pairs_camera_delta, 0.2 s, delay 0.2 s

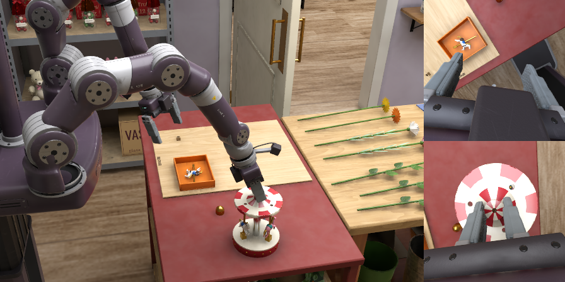R 130 145 1457, 34 75 57, 24 52 -82, 28. L -133 -35 1550, 28 81 52, -53 58 -62, 94. Base. Camera 1093, 1 -84 -54

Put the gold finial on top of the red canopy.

R: position x=-1 y=+9 z=+5 rotation rx=+0.1 ry=+0.1 rz=-0.1 grip=-10 | L: position x=+0 y=+0 z=+0 | base forward=+0 left=+0 turn_left=+0.0
